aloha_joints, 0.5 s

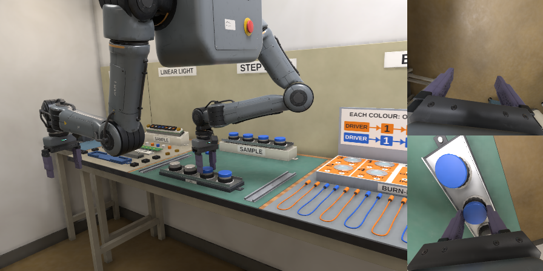R joints -38 11 -19 124 33 -84 10, 192 -210 57, 0 0 -100, 35 94 0, 51. L joints 12 -3 -2 91 -11 -104 13, 500 198 132, 0 0 -100, 0 100 0, 94. Torso joints 569. Base. Camera -520 766 450, 58 -79 -21, -81 -58 -6
[0.218, -0.054, -0.030, 1.587, -0.196, -1.811, 0.232, 1.00, -0.662, 0.196, -0.335, 2.171, 0.570, -1.467, 0.169, 0.54, 0.569, 0.000, 0.000, 0.000]

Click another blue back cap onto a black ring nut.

[0.219, -0.054, -0.029, 1.590, -0.197, -1.815, 0.231, 1.00, -0.665, 0.167, -0.314, 2.149, 0.559, -1.449, 0.147, 0.71, 0.568, 0.000, 0.000, 0.000]
